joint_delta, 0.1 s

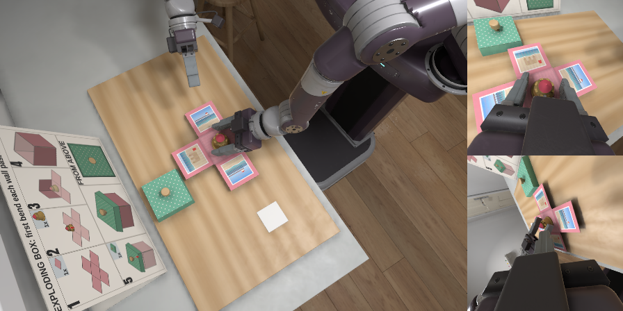R joints 23 33 51 70 -107 -59 121, 501 -178 916, 32 75 -57, -23 -52 -82, 0. L joints -22 38 59 71 -15 -41 4, 523 -40 836, 65 -45 -61, -56 -83 0, 63. Torso joints 736. Base. Camera 678 255 1622, -19 -28 -94, -82 57 0

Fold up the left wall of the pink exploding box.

R500499500501500500499500 L504464514532501489494500 B500500500
